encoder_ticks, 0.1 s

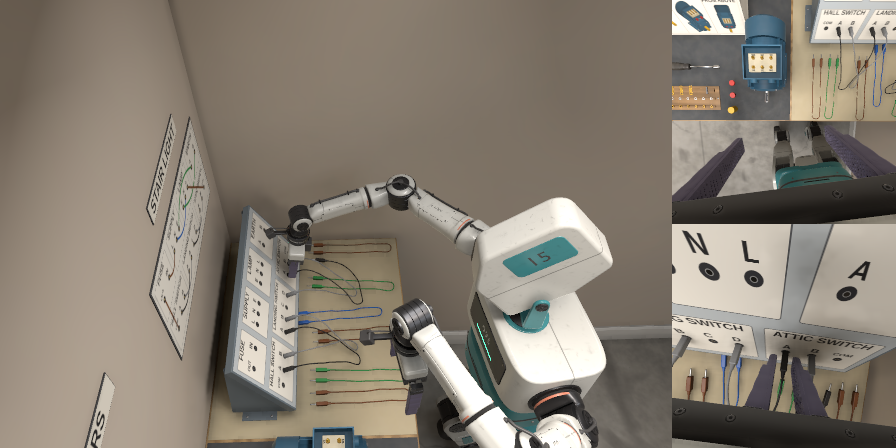R joints 90 59 -98 64 91 -73 14, 567 -497 913, 16 -3 -99, -15 -99 0, 24. L joints 139 23 -100 93 -45 98 -111, 366 74 1229, 0 0 -100, 0 -100 0, 128. Torso joints 388. Base. Camera 580 608 2427, -9 -64 -76, -99 17 -2
3067,2719,929,2780,3085,1220,2207,24,3625,2311,913,3102,1533,3167,786,128,388,0,0,2048

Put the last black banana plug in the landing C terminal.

3118,2789,906,2887,3070,1214,2257,24,3625,2310,913,3102,1534,3167,787,128,388,0,0,2048
